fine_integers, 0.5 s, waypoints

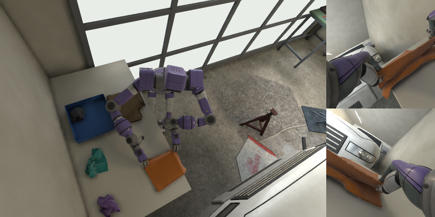R 638 -172 44, 52 33 -79, 72 33 61, 0, tips 14 36 126, 19 49 125, 2 50 127, -13 47 122. L 534 50 43, 61 3 -79, -78 -15 -61, 0, tips 13 -43 122, 20 -56 125, 4 -56 125, -13 -51 122. Base. Camera 906 -272 1469, -46 16 -87, 6 99 15
63843,-17172,4408,14370,23247,8475,0,1425,3636,12556,1939,4939,12518,234,4974,12691,-1290,4656,12152,53398,5017,4326,-19965,16931,-6575,0,1348,-4310,12185,2012,-5588,12481,380,-5607,12472,-1255,-5079,12186,0,0,0

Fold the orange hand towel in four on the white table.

63483,-17329,3713,14340,23210,8529,0,1779,6804,11193,1946,3321,11855,470,3931,12109,-1290,4651,12153,53078,4867,3667,-19964,16921,-6610,19,1762,-6074,11400,2009,-4240,11924,427,-5032,12188,-1255,-5074,12188,9,10,-1
